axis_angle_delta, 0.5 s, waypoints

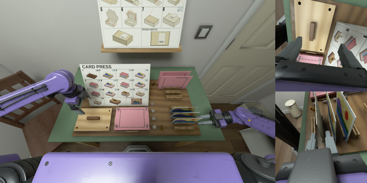R 313 -373 74, -1 91 -42, 100 1 0, 24. L 375 299 176, 0 0 -100, 100 0 0, 94. Base. Head 0 57. Camera 120 0 705, 54 0 -84, 0 -100 0

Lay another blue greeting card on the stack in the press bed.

right position: 0.0 0.9 -0.4; rotation: -0.41 0.31 -0.85 0.1
left position: 0.0 0.0 0.0
base: 0.0 0.0 0.0
